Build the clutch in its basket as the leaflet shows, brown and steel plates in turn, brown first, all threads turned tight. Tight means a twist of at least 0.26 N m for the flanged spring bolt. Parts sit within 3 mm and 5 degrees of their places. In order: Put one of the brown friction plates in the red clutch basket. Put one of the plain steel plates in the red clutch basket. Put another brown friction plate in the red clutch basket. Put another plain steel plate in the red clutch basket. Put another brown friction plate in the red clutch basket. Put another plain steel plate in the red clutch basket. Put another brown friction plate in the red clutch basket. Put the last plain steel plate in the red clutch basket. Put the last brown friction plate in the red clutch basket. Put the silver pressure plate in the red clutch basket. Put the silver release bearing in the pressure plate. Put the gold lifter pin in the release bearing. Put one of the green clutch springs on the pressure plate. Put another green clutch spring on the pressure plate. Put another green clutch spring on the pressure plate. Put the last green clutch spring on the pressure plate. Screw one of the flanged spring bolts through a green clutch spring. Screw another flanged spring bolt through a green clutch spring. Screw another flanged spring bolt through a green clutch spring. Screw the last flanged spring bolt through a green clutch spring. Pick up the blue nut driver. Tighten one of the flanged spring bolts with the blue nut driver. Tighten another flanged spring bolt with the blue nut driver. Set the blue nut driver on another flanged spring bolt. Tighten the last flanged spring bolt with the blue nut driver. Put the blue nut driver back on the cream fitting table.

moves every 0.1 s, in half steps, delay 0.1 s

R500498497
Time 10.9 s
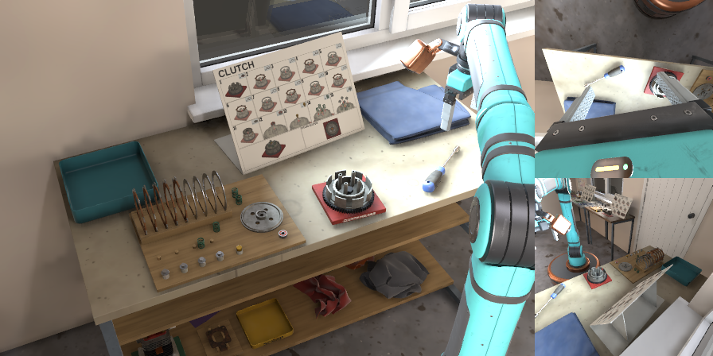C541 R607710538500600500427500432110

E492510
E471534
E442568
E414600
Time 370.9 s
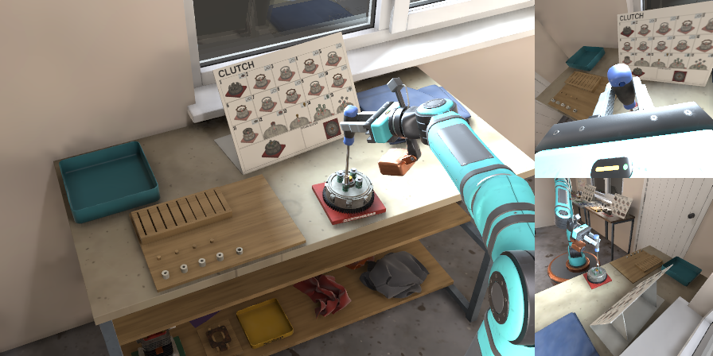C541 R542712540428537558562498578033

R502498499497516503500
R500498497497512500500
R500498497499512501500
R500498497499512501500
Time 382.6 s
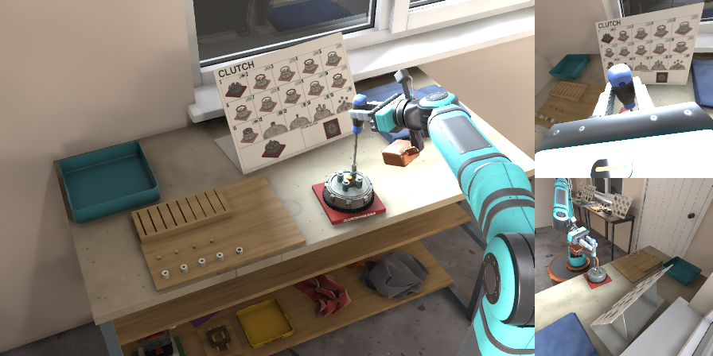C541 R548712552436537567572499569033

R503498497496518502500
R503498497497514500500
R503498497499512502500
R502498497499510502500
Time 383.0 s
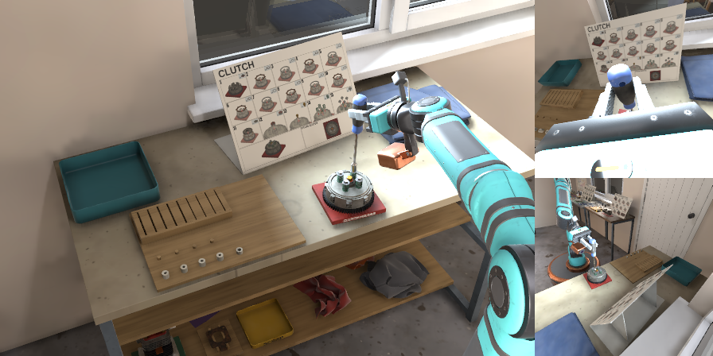C541 R548712552443537574579499561033

R502498497499510502500
R502498497499510502500
R502498497499510502500
R502498497499510502500
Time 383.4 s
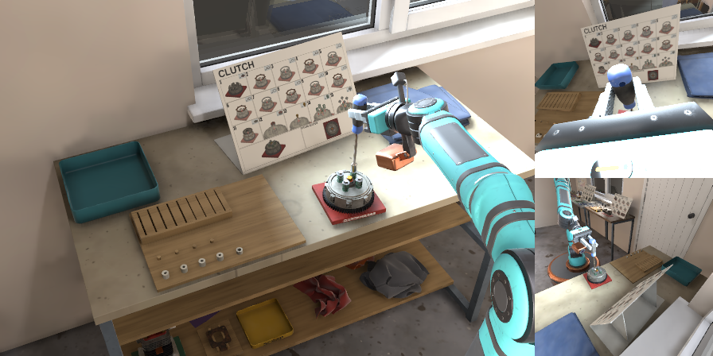C541 R549712552446537576582499558033

R502498497499510502500
R502498497499512502500
R502498497499512502500
R502498497499512502500
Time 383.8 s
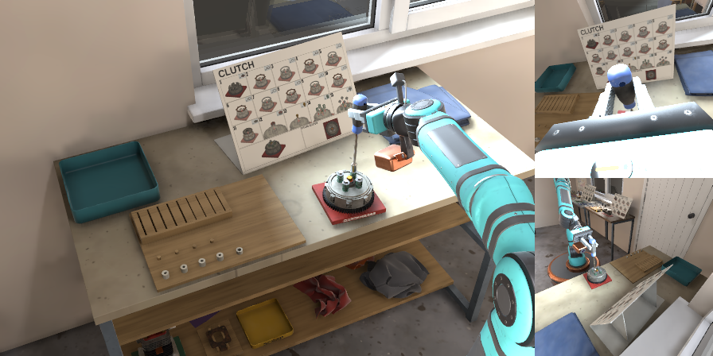C541 R549712552450537578584499555033

R502498497499510502500
R502498497499512502500
R502498497499512502500
R502498497499512502500
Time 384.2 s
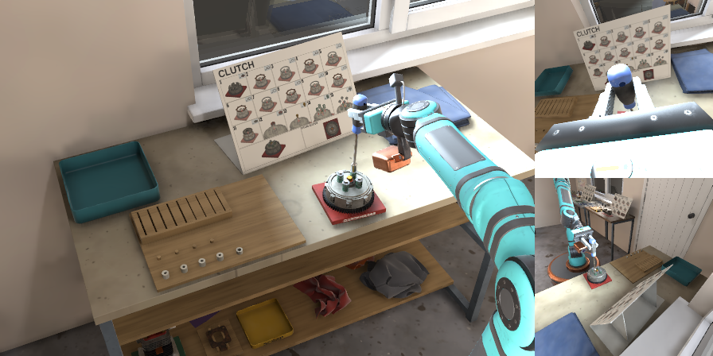C541 R549712552454537581587499550033

R504498498499512502500
R504498497499516502500
R504498497499518502500
R502498496499516502500
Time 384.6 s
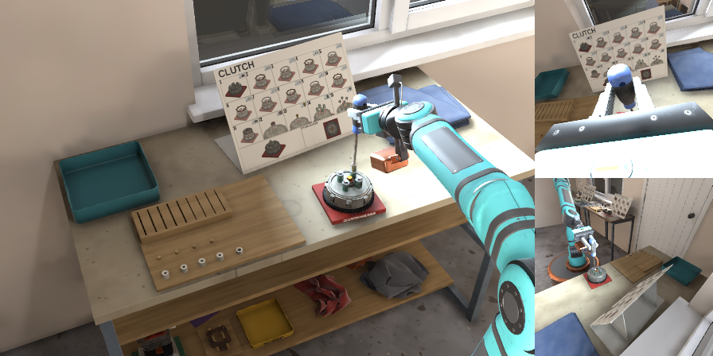C541 R549712552458537582589500546033

R502498496499512502500
hold
R503498497499508502500
hold
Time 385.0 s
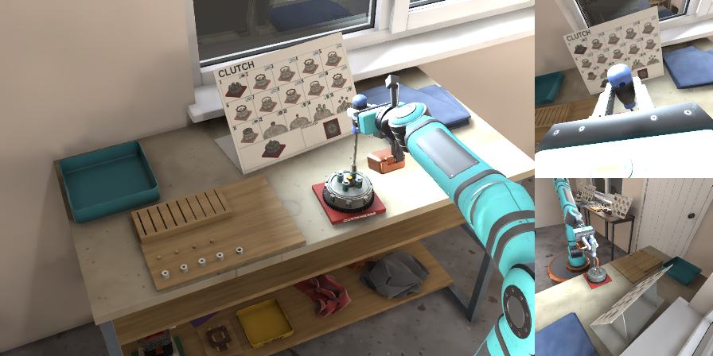C541 R549712552462538585591499541033

hold
R502496496501506503500
hold
hold
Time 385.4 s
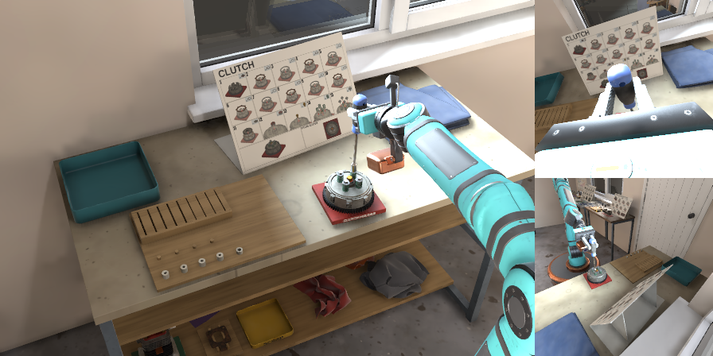C541 R549712552463538585592500540033

hold
R502496496499502502500
R501494498499500502500
R501488498499496502500
R501480498500494500500
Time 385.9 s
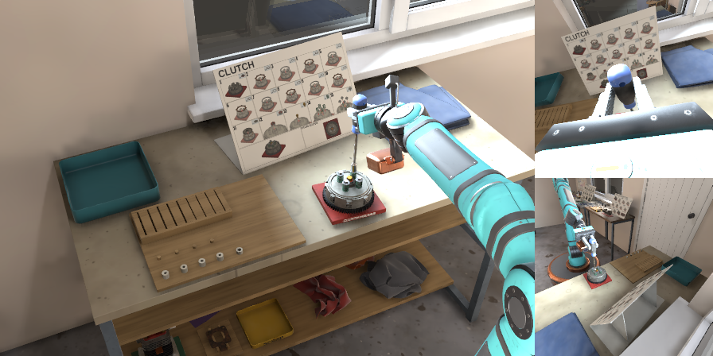C541 R549712552463538585592500540033

R501474498500494500500
R499472497
hold
hold
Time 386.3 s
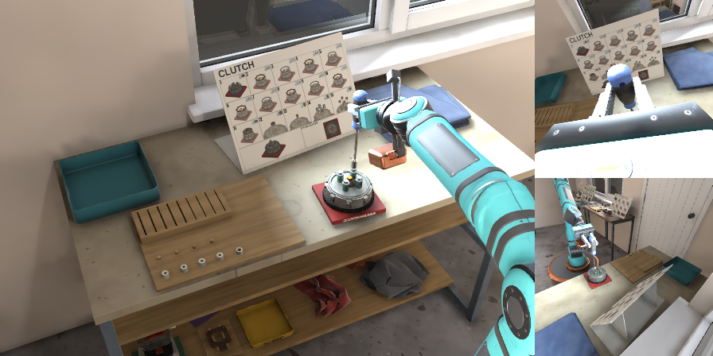C541 R549708552461538584591500542033

R501496498
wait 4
R503498499
hold
hold
hold
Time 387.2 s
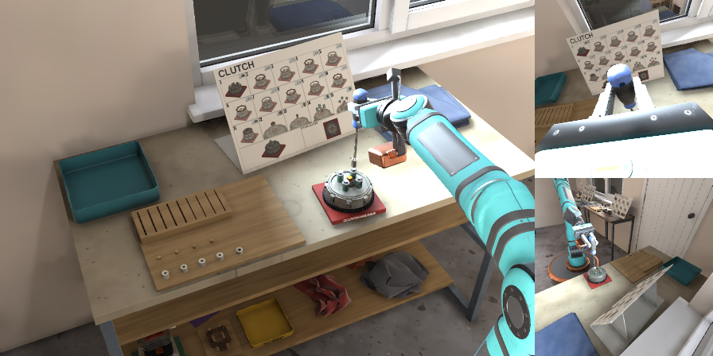C541 R549708552461538584591500542033

R503498495500492500500
R502498490500484500500
R503498484500468500500
R502496479500454500500
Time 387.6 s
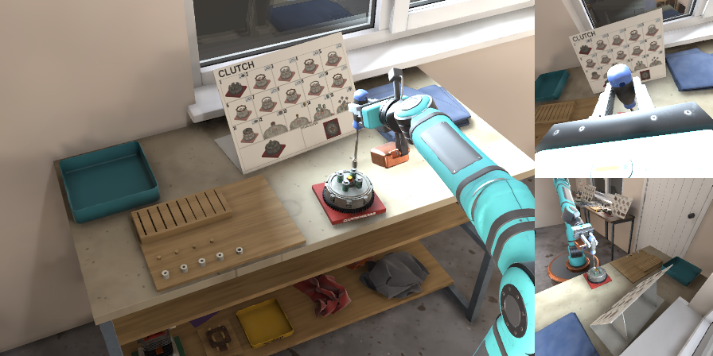C541 R549708552457538582588500547033

R503494474502444501500
R504494472502438501500
R504492470502436501500
R505494469500436500500
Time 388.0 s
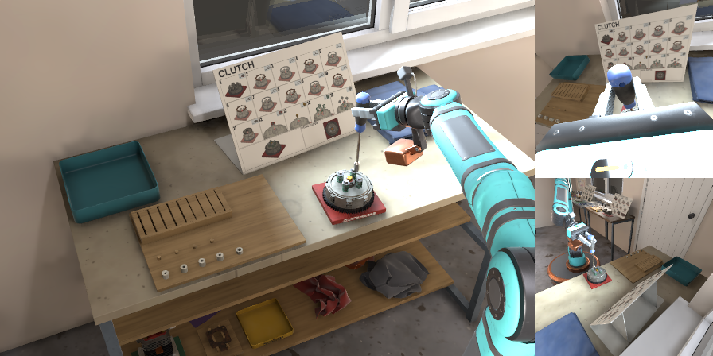C541 R549708548434538564570500572033

R506498471500440500500
R506502474500448500500
R505504481501462502500
R502504486501476502500
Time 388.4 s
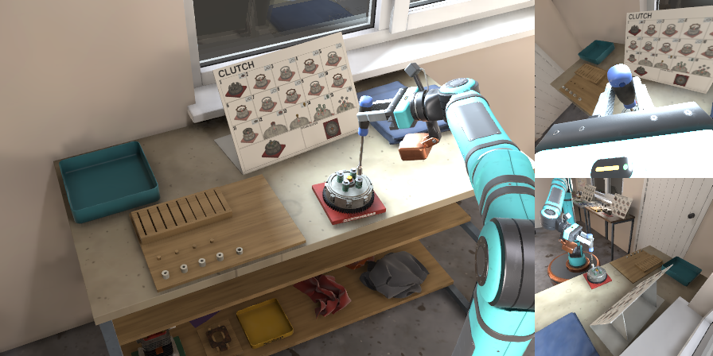C541 R550708543416538538541500591033

R500502491
hold
hold
hold
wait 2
